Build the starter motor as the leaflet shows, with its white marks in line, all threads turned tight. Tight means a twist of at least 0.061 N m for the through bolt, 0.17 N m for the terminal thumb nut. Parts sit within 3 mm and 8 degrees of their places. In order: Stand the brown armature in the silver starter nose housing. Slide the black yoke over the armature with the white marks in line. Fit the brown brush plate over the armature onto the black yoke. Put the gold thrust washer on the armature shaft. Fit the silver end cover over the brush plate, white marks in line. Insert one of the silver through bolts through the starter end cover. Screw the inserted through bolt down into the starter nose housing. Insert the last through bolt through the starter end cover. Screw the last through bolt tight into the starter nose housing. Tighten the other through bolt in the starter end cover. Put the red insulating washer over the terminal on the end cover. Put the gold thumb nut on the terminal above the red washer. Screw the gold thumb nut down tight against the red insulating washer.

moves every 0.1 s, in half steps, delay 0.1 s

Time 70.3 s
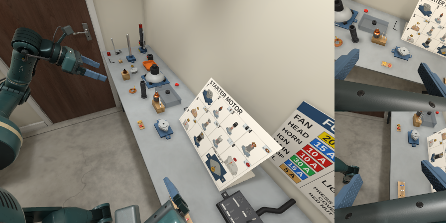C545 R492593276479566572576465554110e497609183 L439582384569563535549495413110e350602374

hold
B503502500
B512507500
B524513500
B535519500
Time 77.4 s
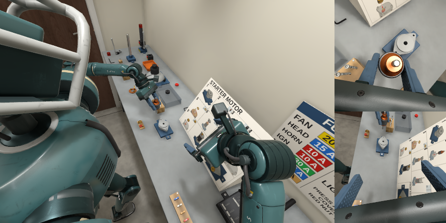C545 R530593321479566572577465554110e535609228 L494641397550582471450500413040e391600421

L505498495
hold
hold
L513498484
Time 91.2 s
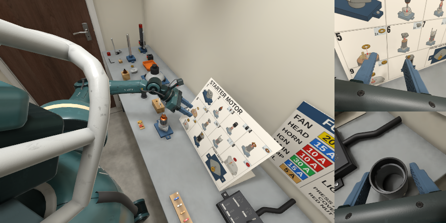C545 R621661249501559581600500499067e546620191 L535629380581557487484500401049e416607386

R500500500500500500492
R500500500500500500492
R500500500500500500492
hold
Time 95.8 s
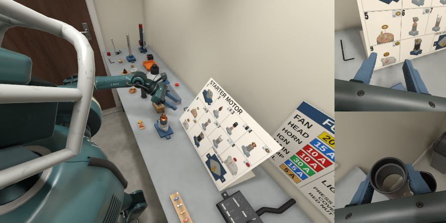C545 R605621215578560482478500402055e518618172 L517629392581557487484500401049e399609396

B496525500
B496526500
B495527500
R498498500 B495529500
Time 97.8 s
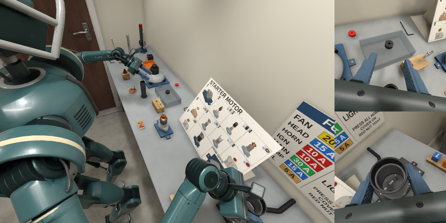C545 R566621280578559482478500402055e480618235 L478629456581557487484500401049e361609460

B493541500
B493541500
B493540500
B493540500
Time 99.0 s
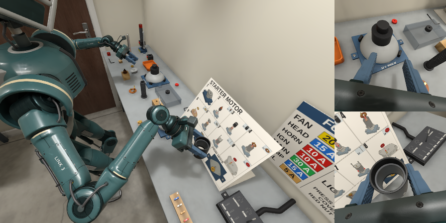C545 R539621326578559482478500402055e452618281 L451629502581557487484500401049e333609506

B494536500
B494535500
B494535500
B494534500
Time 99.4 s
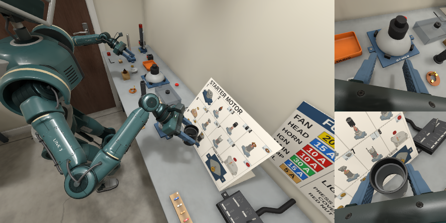C545 R531621340578559482478500402055e444618295 L443630516581557487484500401049e325609520

B495533500
B495532500
B495531500
B495529500
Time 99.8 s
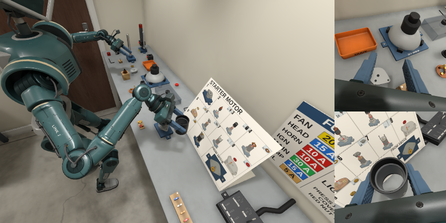C545 R523621352578560482478500402055e436618308 L436630529581557487484500401049e317609533

B495528500
B495527500
B496526500
B496524500
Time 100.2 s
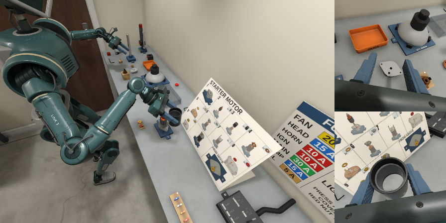C545 R517621363578559482478500402055e430618319 L429630539581557487484500401049e311609544

B496522500
B497521500
B497520500
B497519500
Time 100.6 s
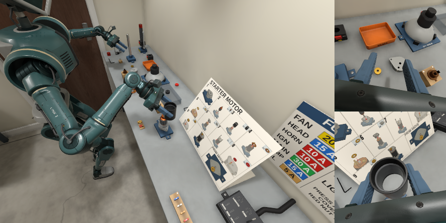C545 R512621371578559482478500402055e425618328 L424629548581557487484500401049e306609552

B497517500
B497515500
B498513500
B498512500
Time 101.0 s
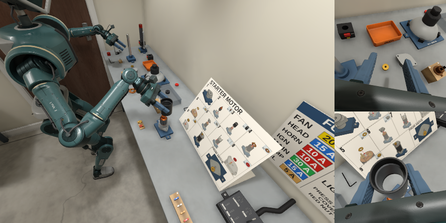C545 R508621378578559482478500402055e421618334 L420630554581557487484500401049e302609559

B498510500
B499508500
B499507500
B499505500
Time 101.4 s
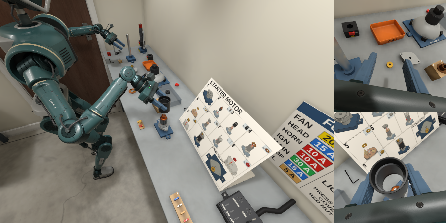C545 R506621381578559482478500402055e418618338 L418629558581557487484500401049e299609563

B499503500
hold
hold
hold
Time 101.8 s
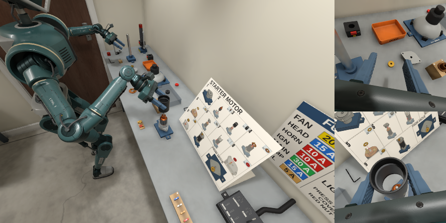C545 R505621382578559482478500402055e417618340 L417630559581557487484500401049e299609564

hold
R481508490
R463518483500502500500
R458520480
R465518484
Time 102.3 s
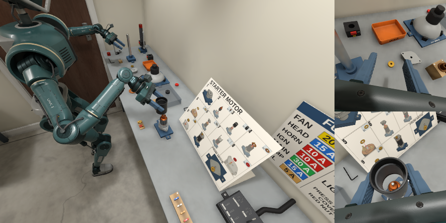C545 R501623380578560482477500403055e414617336 L418630559581557487484500401049e299610564

R481510490
hold
R500498500
hold
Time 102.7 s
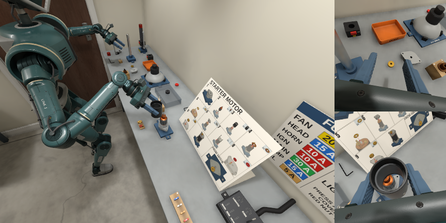C545 R497626378578560482477500403055e409616332 L417630559581557487484500401049e299609564

R502498501
R523500511
R542504518501498498500
R542518518
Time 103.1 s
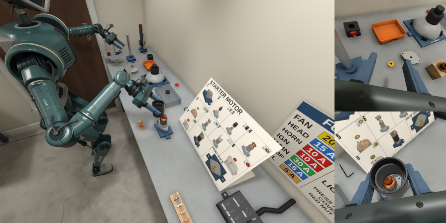C545 R500626380578559482477500403055e411617334 L417629559581557487484500401049e299609564

R526534512
R512544505
R503550503e491506498
R499552502e496482484
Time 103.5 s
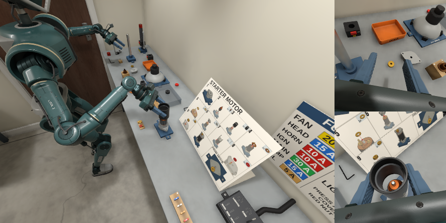C545 R506634382579559483478501402055e413621338 L417630559581557487484500401049e299609564

R498552500e504458476
R500544500e511448477
R498538500e513452484
R498520499e508470492
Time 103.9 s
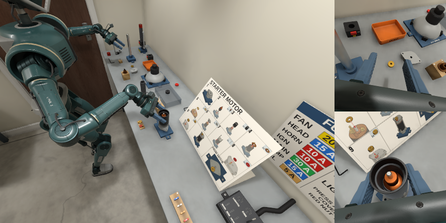C545 R506645382579559482478501402055e414615334 L417629559581557487484500401049e299610564

hold
hold
hold
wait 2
R500500500
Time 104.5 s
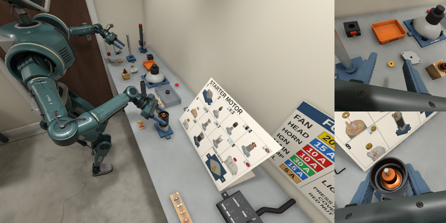C545 R506647382579559483478501402055e415611333 L417630559581557487484500401049e299609564

R500506500e506488499
R498508500e507482496
R500504500e505486497
R498504500e504490499
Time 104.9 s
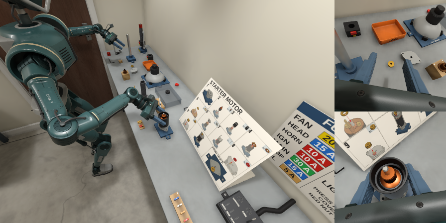C545 R506648382579559483478501402055e415609333 L417630559581557487484500401049e299610564

R500504500e504490499
R500502500e504492501
R500502500e502494500
Re502496500
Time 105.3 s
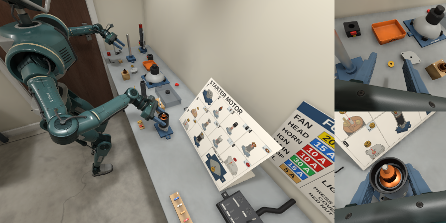C545 R506649382579559483478501402055e416607333 L417629559581557487484500401049e299610564

hold
hold
hold
R500502500500500500510
hold
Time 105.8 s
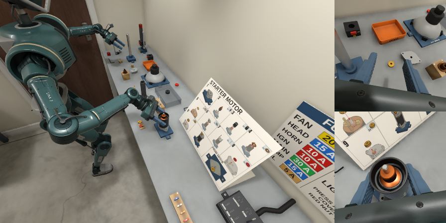C545 R506649382579559483478501402055e417607333 L417630559581557487484500401049e299610564

hold
hold
hold
hold
R486488503500500500505
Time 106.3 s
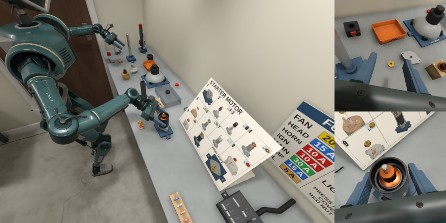C545 R506650382579559483478501402065e417607333 L417630559581557487484500401049e299610564

R472476505
R467470506
R468470506
R469468508
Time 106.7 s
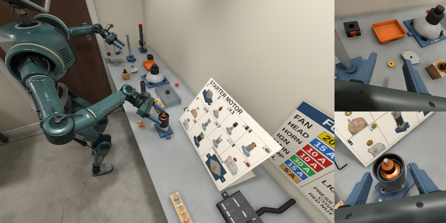C545 R500645383579559483478501402070e415604331 L417630559581557487484500401049e299610564

R466470511500502502500
R460482522506508507500
R454496536509514512500
R441504554515520517500
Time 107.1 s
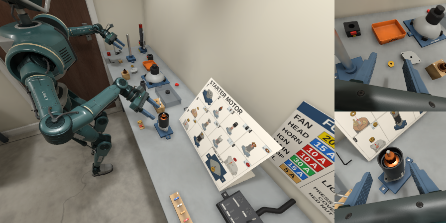C545 R492640387576562481474503404070e415602330 L417629559581557487484500401049e299610564

R432506565518524520500
R426508568518528522500e544540559
R425510570518528524500e551520563
R426508574518528524500e554508567
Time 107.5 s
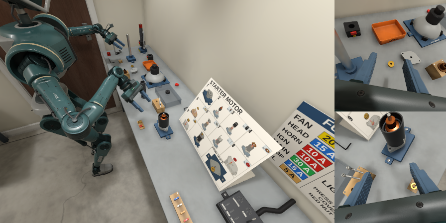C545 R477641401562576478456510411070e422611340 L417629559581557487484500401049e299609564

R429510578518528524500e553504569
R433512579520528524500e551492570
R436514580520528524500e548482566
R436514582518528524500e542482570
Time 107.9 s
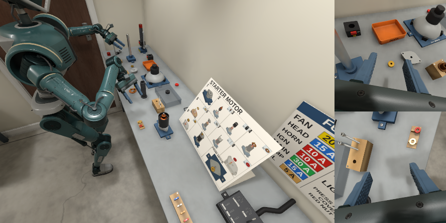C545 R461643418542588479436513424070e434612355 L417630559581557487484500401049e299609564

R441516585518528524500e536484569
R448520589520528524500e531482566
R456524594520528524500e527480565
R464528596520528522500e522482564
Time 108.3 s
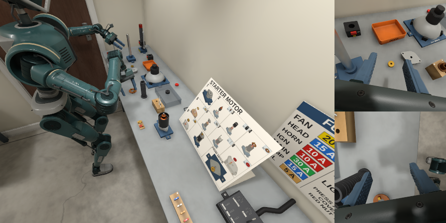C545 R449647437522596485420509441070e442608370 L417630559581557487484500401049e299609564

R476530595519526520500e512500563
R492534593518524520500e503520559
R505538585515520517500
R513534569511514512500
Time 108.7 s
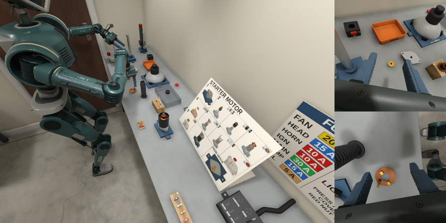C545 R445654458505600495409502458070e445608384 L417630559581557487484500401049e299609564

R517526549508510508500
R513516526
hold
hold
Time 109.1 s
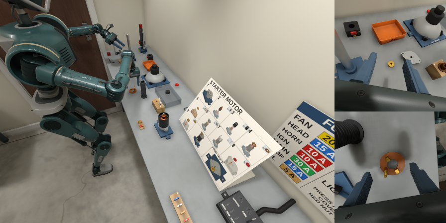C545 R447659467499600500407499464070e444611392 L417630559581557487484500401049e299609564

R500500500502500500500
R500500500
R500502498
R496514499500498500500
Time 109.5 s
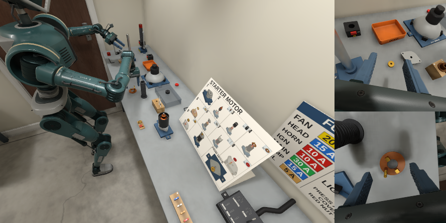C545 R447659467499600500407500464070e444611392 L417630559581557487484500401049e299609564

R491528498500496498500
R492532500500496498500
R496530501
R498526500
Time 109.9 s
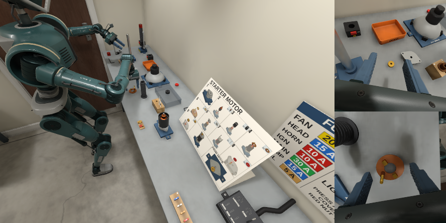C545 R446665467500600500408500462070e443613392 L417630559581557487484500401049e299610564

R500522500
R500512500
hold
hold
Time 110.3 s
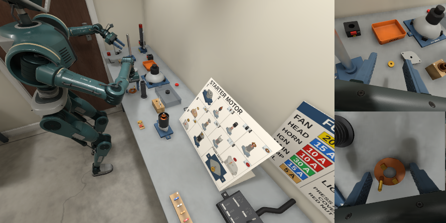C545 R446668467500600500408500462070e443615392 L417630559581557487484500401049e299610564

R500500500500500500495
hold
R500500500500500500495
R500500500500500500495
R500500500500500500495
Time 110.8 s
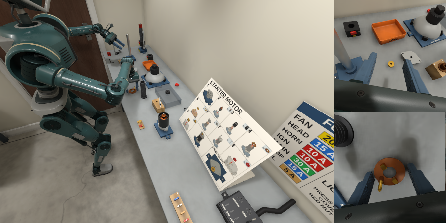C545 R446669467500600500408500462063e443615392 L417630559581557487484500401049e299610564

R500500500500500500495
R500500500500500500495
R500500500500500500495
R500500500500500500495
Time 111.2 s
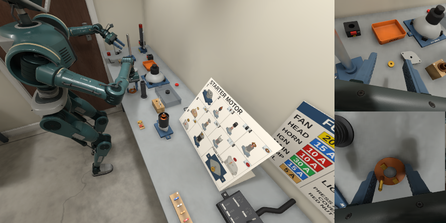C545 R446669467500600500408500462053e443615392 L417630559581557487484500401049e299610564

hold
R500498500
R500490500500500500495
R501478498500498500500
R500462484500490500500
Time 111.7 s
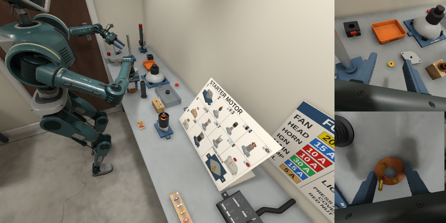C545 R446668467500600500408500462051e443615392 L417630559581557487484500401049e299610564

R500448469500480500500
R503438456500470500500
R507434447500462502500
R514434441500454502500
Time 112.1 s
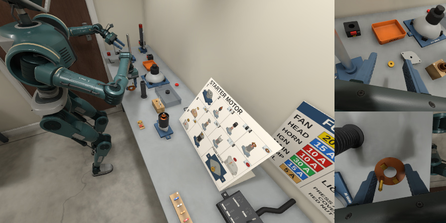C545 R446657461501600500414501449051e445610386 L417630559581557487484500401049e299610564

R521438435500448500500
R528444431498442500500
R534452430498438500500
R540460428500434500500
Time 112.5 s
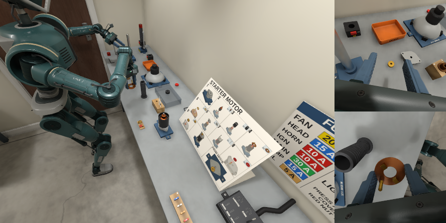C545 R450643447500600501440501420051e445602372 L417630559581557487484500401049e299610564

R544466427500432500500
R548470428500430500500
R552476427500428500500
R554480427500426500500
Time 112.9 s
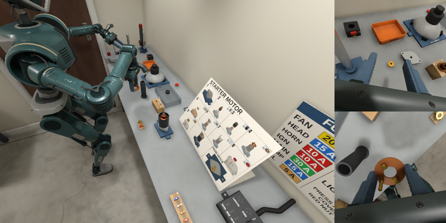C545 R460636431500600501487501401051e441596359 L417629559581557487484500401049e299610564

R556486426500426500500
R558490428500426500500
R560492429500424500500
R561496431500424500500
